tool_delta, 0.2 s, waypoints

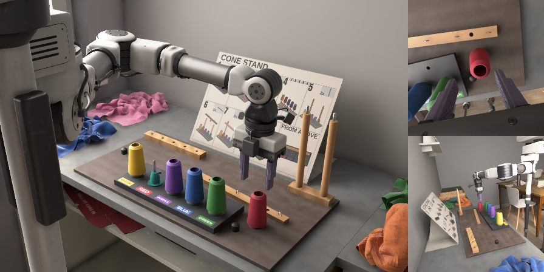R 127 549 931, 0 100 1, 77 0 -64, 57. Base. Camera 687, 0 43 90, 100 -1 0

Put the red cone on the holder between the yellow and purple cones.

R502506509499500500500 B500500500
